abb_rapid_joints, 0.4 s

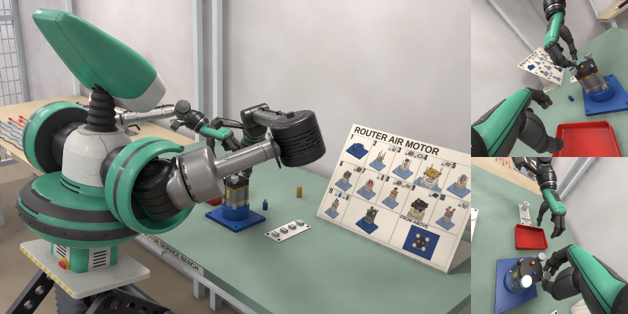R joints 124 40 -110 109 95 -47 23, 495 -19 155, -1 -1 -100, 67 74 -1, 13, tips 14 34 124, 24 62 125, 6 61 125, -10 41 58, -21 41 52. L joints 77 58 -67 93 116 -50 -47, 567 144 122, 15 -31 -94, -37 87 -34, 68, tips 15 -5 125, 24 -88 125, 6 -88 125, -10 -40 66, -22 -39 60. Torso joints 229. Base. Camera -512 -1039 722, 64 68 -34, 73 -68 1
T_ROB_R: MoveAbsJ [124.4,39.8,-110.3,109.3,94.8,-46.6,22.6], vmax, fine, tool0;
T_ROB_R: g_MoveTo 12.8;
T_ROB_R: Set_thumb [14.3,33.9,124.1];
T_ROB_R: Set_index [24.1,62.0,124.7];
T_ROB_R: Set_middle [6.0,61.4,124.7];
T_ROB_R: Set_ring [-9.6,41.0,57.7];
T_ROB_R: Set_little [-21.4,40.5,52.5];
T_ROB_L: MoveAbsJ [77.2,57.6,-66.8,93.0,116.4,-50.1,-46.8], vmax, fine, tool0;
T_ROB_L: g_MoveTo 68.0;
T_ROB_L: Set_thumb [14.6,-5.2,124.6];
T_ROB_L: Set_index [24.2,-88.2,125.4];
T_ROB_L: Set_middle [6.1,-88.2,125.5];
T_ROB_L: Set_ring [-9.9,-40.1,65.9];
T_ROB_L: Set_little [-21.6,-39.0,59.8];
Set_torso [228.6];
Set_base [0.0,0.0,0.0];

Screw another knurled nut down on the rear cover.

T_ROB_R: MoveAbsJ [133.0,28.0,-115.9,113.0,77.5,-64.1,84.3], vmax, fine, tool0;
T_ROB_R: g_MoveTo 0.0;
T_ROB_R: Set_thumb [17.2,51.5,117.8];
T_ROB_R: Set_index [21.8,53.6,121.6];
T_ROB_R: Set_middle [5.8,53.6,121.7];
T_ROB_R: Set_ring [-10.4,42.8,55.6];
T_ROB_R: Set_little [-21.4,41.5,50.6];
T_ROB_L: MoveAbsJ [77.1,57.5,-66.8,92.9,116.4,-50.1,-46.9], vmax, fine, tool0;
T_ROB_L: g_MoveTo 68.2;
T_ROB_L: Set_thumb [14.7,-4.4,124.6];
T_ROB_L: Set_index [24.2,-88.3,125.4];
T_ROB_L: Set_middle [6.1,-88.4,125.5];
T_ROB_L: Set_ring [-9.9,-40.2,66.0];
T_ROB_L: Set_little [-21.4,-39.0,59.8];
